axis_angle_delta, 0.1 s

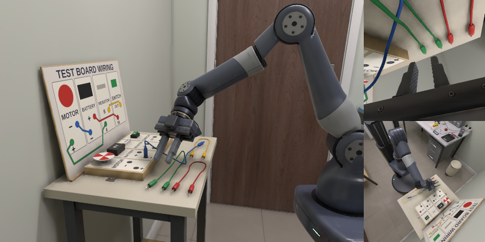R 580 -5 61, 38 63 -68, -86 51 0, 25. Base. Camera 552 686 349, -3 -97 -26, -100 3 1

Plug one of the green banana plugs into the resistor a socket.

position: 0.2 0.3 -0.3
base: 0.0 0.0 0.0
